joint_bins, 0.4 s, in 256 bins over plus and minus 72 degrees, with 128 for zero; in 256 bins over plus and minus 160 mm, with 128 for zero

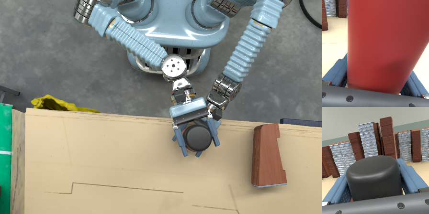R joints -11 31 46 80 57 -36 87, 636 105 236, 92 39 7, 39 -92 0, 76. L joints -17 11 -5 111 138 19 20, 636 84 54, 87 -48 -14, -49 -87 0, 78. Torso joints 235. Camera 632 -3 1139, -10 -1 -99, -9 100 0

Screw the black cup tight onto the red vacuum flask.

113 135 122 121 126 98 127 181 128 128 128 128 128 128 128 184 128
